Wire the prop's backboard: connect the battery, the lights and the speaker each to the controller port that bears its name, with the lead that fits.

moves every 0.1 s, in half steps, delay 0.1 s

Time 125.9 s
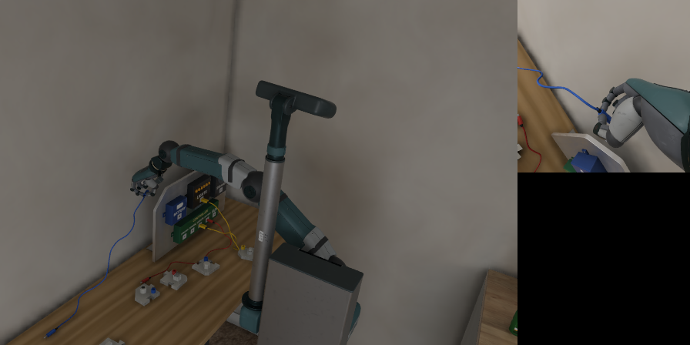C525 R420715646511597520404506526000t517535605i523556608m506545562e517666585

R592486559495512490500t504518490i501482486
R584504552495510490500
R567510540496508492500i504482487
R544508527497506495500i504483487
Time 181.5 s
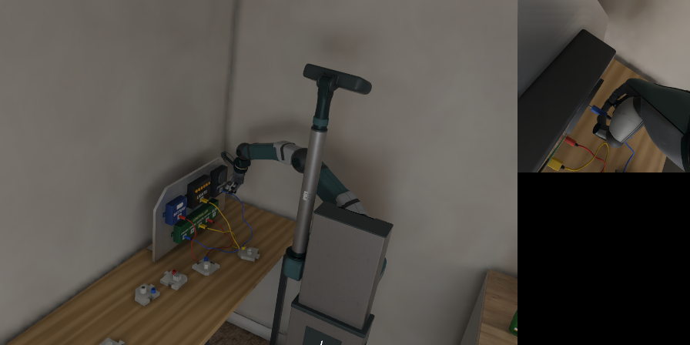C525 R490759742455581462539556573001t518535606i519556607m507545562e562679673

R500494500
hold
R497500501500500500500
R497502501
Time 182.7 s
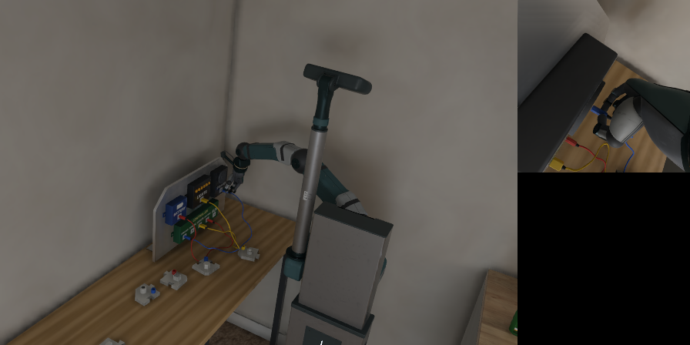C525 R490759742455581462539556573001t518535605i520556607m507545562e562680674

R489498503i503478483
R489496503t504523485i504476482
R489496503t504523486i505477483
R488496505
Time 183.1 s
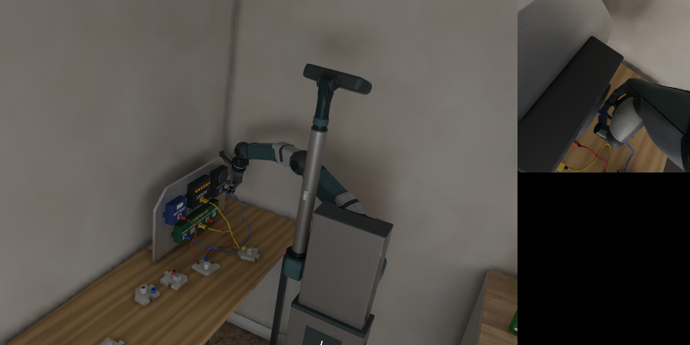C525 R488759742455581462539556573000t517536605i519556608m507545563e561682674

R486498506i506477482
R486498506
R483496507
R483496507
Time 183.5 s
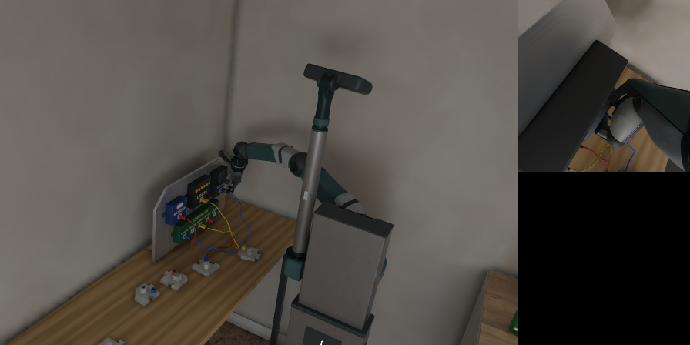C525 R487759743455581462539556573000t516536605i519556608m507545563e560684675

R485496508t505523484
hold
hold
hold
R497498501
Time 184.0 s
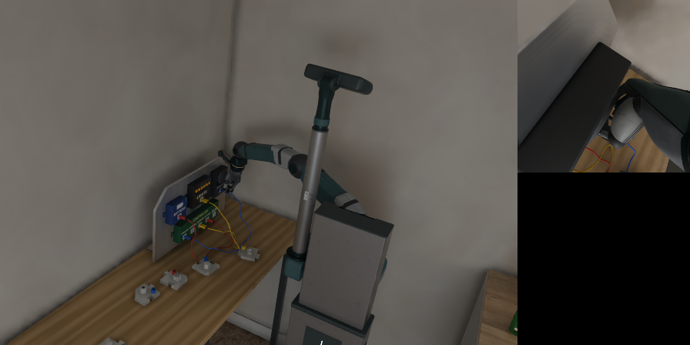C525 R486759743455581462539556573000t514537605i518556608m507545563e560686675

R505498497
R505500497
Rt504518489i504481487
Rt500507497i501493497
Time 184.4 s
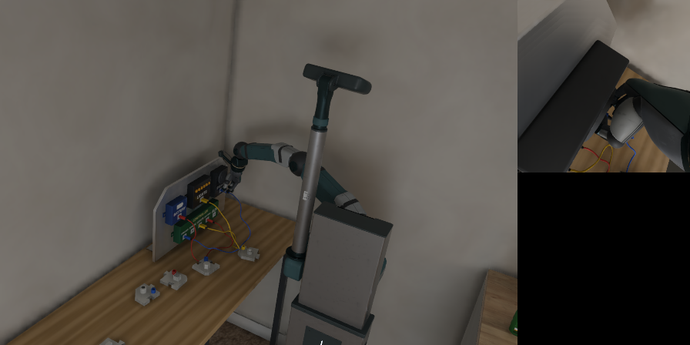C525 R487759743455581463539556573000t516536605i519556608m507545563e560683674

Rt499499500i500501500
R502498501t499497500i500503500
Rt499495500i499504499
R503500499t500491501i499509499m500499505
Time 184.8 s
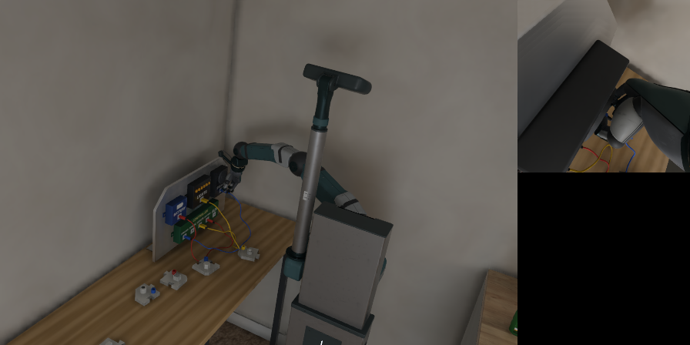C525 R487759743455581462539556573002t515534606i518558609m507545563e560684674

R501500498t502494501m500498507
Rt502498500i499504500m500498507
R502496501t502499500i500502500m500500506
R517480506500502500500
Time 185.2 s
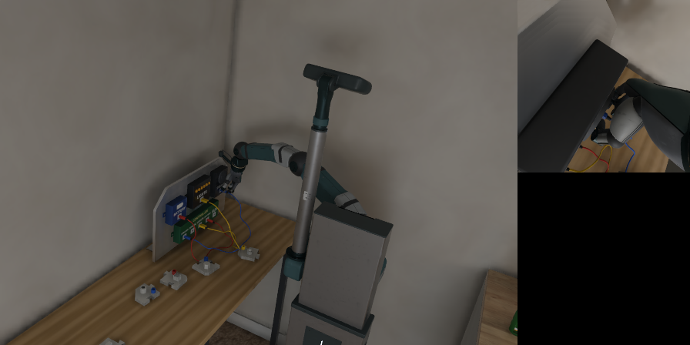C525 R487759743455581462539556573013t516527607i517566608m507543570e560683674

R535462507500504500500m500501503
R558448496500506500500
R574442480502504501500
R563442460506492502500
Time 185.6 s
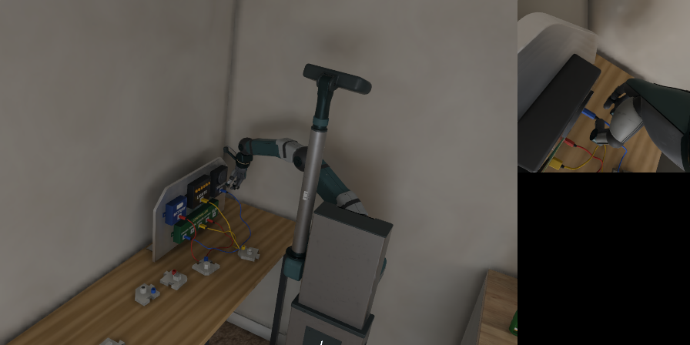C525 R494752743454581464541556572014t517526607i517567608m507544574e565675673

R544448443508478501500
R525458437509468499500
R512464437511466499500
R506466437513466500500
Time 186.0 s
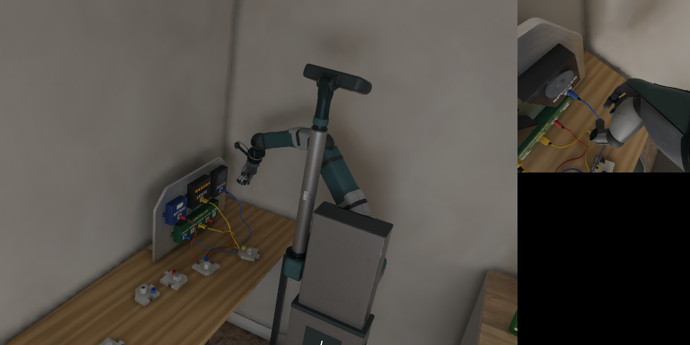C525 R504742733458583463530551580014t517526607i517567608m507544574e574656662

R503466438513466500500
R504468441511466499500
R503470444511468499500
R502474454509474499500
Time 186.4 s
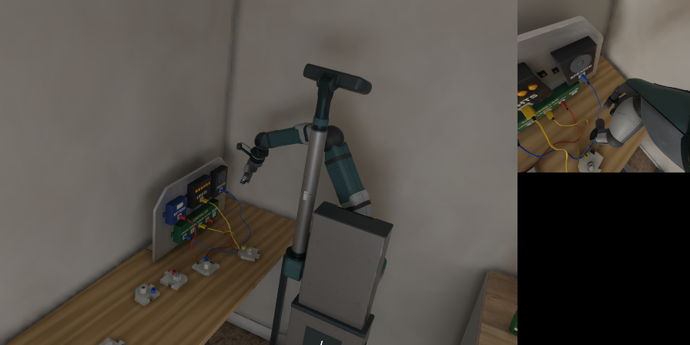C525 R506735719467586461509544590014t517526607i517567608m507544574e580646652

R501482465506482500500
R500492479
R500496494500496500500
hold
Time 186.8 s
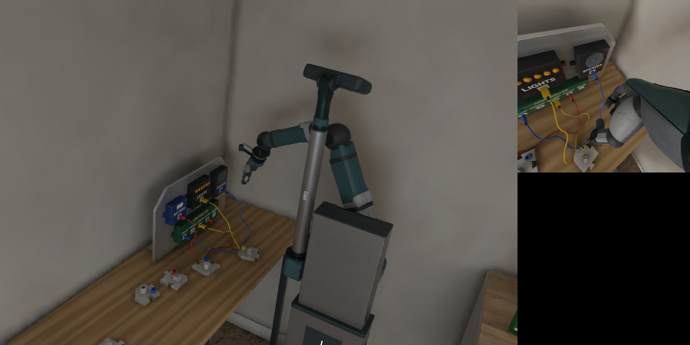C525 R506731712473588462496539592014t517526607i517567608m507544574e583642646

R500500500500500500500
hold
hold
hold
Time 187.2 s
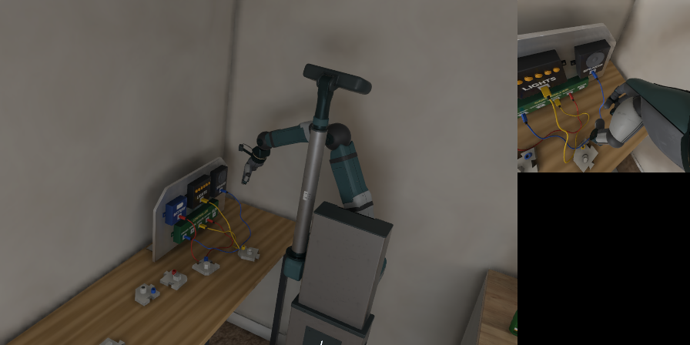C525 R506731712473588462495539592014t517526607i517567608m507544574e583642646

hold
hold
R500500500
hold
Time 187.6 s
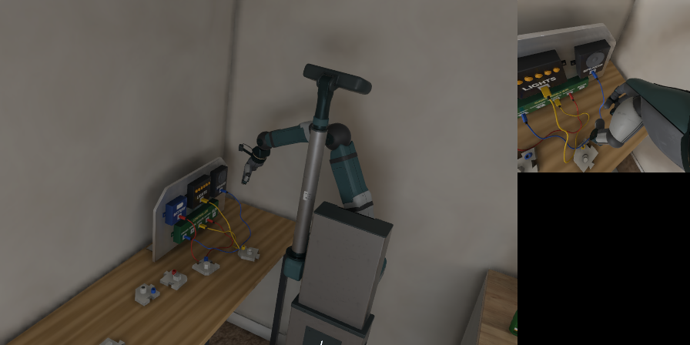C525 R506731712473588462496539592014t517526607i517567608m507544574e583642646

hold
hold
hold
hold
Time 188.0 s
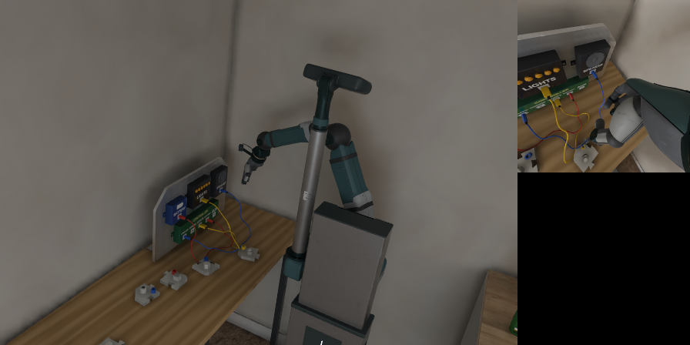C525 R506731712473588461496539592014t517526607i517567608m507544574e583642646

done
